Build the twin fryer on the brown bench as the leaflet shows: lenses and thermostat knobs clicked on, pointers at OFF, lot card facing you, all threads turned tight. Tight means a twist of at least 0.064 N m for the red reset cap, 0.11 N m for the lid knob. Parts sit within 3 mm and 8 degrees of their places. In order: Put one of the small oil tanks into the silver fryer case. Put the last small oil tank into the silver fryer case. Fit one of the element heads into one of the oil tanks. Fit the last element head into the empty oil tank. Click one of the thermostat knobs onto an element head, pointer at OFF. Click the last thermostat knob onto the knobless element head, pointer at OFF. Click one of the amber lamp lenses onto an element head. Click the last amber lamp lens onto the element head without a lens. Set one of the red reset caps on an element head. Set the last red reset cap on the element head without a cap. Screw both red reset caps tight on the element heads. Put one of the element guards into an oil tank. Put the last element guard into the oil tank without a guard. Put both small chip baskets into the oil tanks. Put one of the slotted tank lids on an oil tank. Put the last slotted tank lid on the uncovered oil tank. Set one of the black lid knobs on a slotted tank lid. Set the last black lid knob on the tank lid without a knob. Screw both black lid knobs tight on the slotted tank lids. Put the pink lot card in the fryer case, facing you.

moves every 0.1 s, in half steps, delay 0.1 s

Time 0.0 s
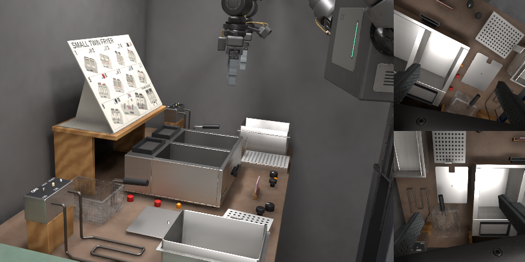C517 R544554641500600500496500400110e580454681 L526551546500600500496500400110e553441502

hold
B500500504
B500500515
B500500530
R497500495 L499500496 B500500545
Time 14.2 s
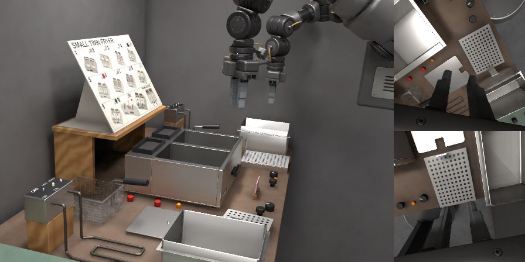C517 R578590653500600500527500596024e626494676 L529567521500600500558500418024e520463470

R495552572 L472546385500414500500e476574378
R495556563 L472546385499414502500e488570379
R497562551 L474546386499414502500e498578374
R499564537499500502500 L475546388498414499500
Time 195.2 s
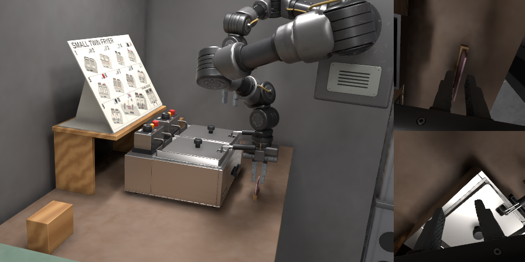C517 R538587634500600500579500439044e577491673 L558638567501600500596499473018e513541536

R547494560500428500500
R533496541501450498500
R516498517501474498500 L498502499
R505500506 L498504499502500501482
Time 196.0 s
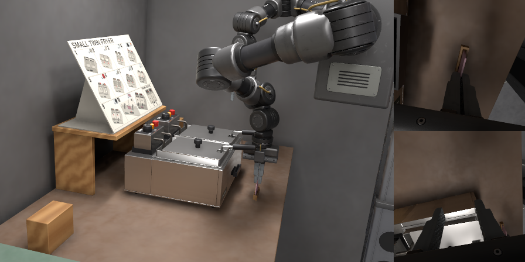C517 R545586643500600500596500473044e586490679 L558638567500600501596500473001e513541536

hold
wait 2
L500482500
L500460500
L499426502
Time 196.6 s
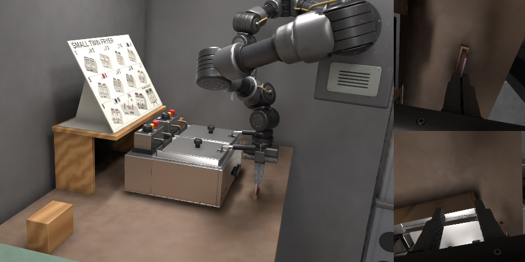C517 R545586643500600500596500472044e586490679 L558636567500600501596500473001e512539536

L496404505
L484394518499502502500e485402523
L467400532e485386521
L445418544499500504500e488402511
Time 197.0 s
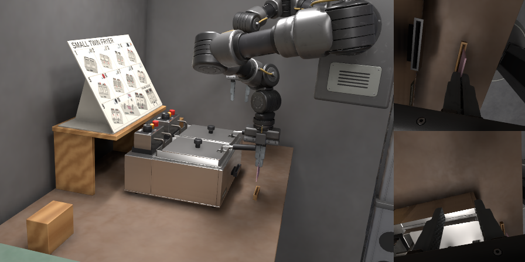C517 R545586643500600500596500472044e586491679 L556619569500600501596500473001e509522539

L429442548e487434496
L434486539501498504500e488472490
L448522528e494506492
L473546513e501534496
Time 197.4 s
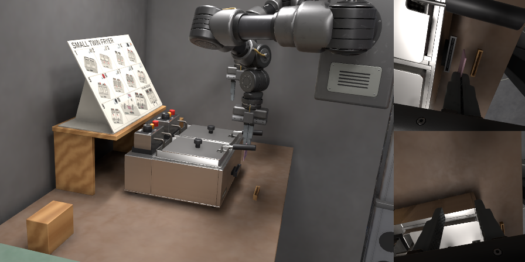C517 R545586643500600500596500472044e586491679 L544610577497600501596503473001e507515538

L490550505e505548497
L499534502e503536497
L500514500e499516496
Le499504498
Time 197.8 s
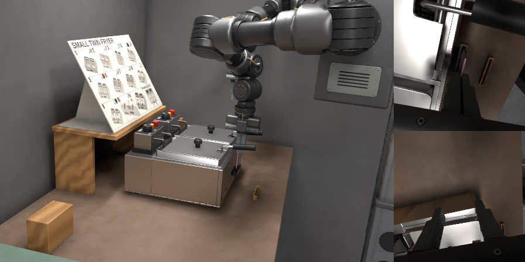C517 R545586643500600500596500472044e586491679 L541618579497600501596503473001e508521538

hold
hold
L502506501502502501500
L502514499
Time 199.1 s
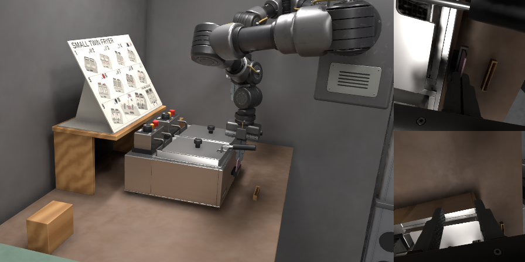C517 R545586643500600500596500472044e586491679 L542623578496600502596505472001e509525538

hold
L500500500
hold
hold
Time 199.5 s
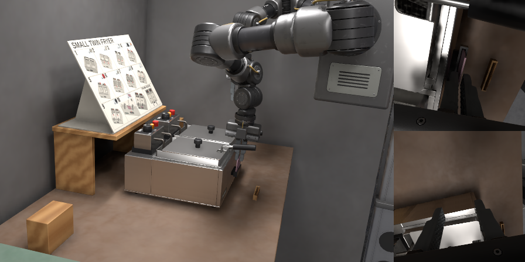C517 R545586643500600500596500472044e586491679 L542624578496600502596505472006e509525538

L500496500
L500482500
L500466500
L500448500
L500438500
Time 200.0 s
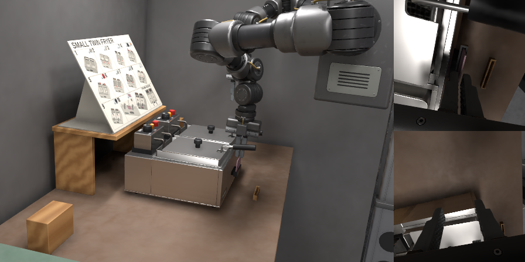C517 R545586643500600500596500472044e586491679 L542618578496600502596505472006e508521538

L498428499
L497426497500500500524
L486420492e486412492
L472414483e484400478
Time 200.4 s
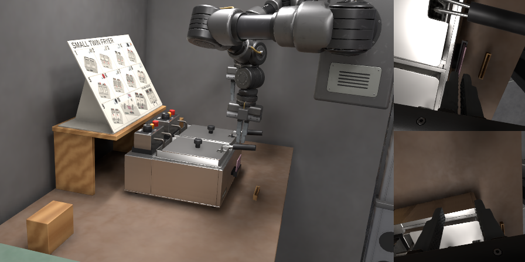C517 R545586643500600500596500472044e586490679 L541604578496600502596505472017e506510537

L456414474
R501500498 L449424468
L452440471e478438454
L463460478e489442467
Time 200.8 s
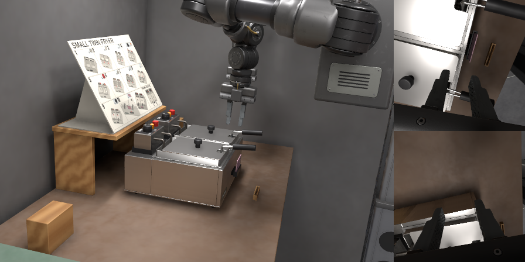C517 R545586643500600500596500472044e586490679 L532589572496600502596505472030e501494528

L480480490e498460485
hold
hold
hold
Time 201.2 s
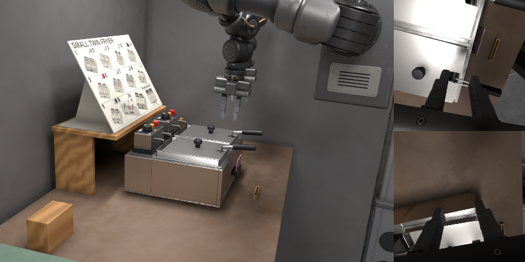C517 R545586643500600500596500472044e586491679 L529586571496600502596505472030e500489526

hold
L501500498
hold
hold
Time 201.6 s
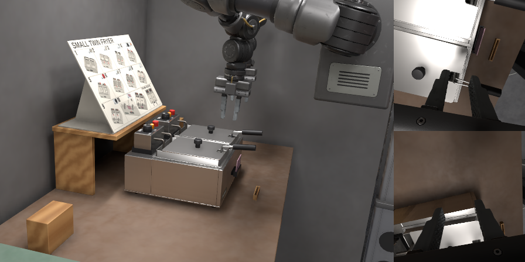C517 R545586643500600500596500472044e586490679 L529586571496600502596505472030e501489526

hold
hold
hold
hold
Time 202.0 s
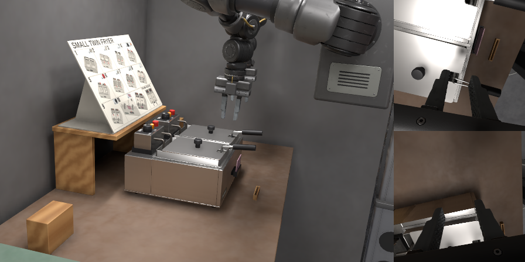C517 R545586643500600500596500472044e586490679 L529586571496600502596505472030e501489526

hold
hold
hold
hold
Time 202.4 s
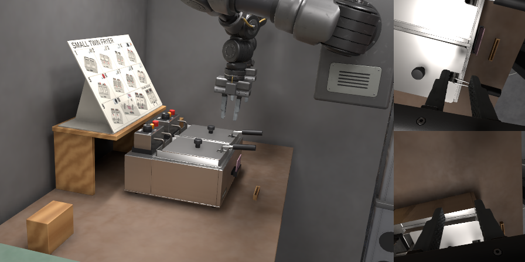C517 R545586643500600500596500472044e586490679 L529586571496600502596505472030e501489526

hold
hold
hold
hold
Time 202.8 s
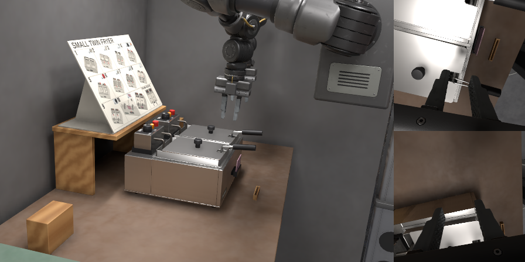C517 R545586643500600500596500472044e586490679 L529586571496600502596505472030e501489526

done
